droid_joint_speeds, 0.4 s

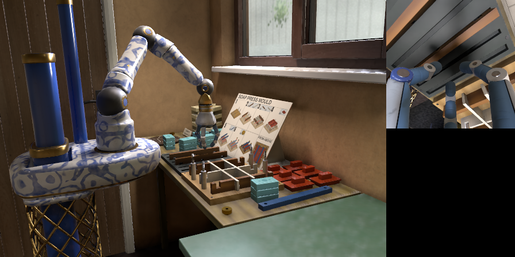R joints -52 42 -48 115 45 45 44, 460 101 79, -2 -1 -100, 40 -92 0, 34, tips 0 -25 147, 21 13 146, -22 12 146. Torso joints 542. Base. Camera -78 -1224 468, 33 92 -21, 94 -35 -4

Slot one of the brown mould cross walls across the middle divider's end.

[-0.35, 0.22, -0.10, -0.28, 0.16, 0.18, 0.98, 0.76, 0.000, 0.000, 0.000, 0.000, 0.000, 0.000, 0.000, 0.000, 0.000, 0.001, 0.000, 0.000, 0.000]
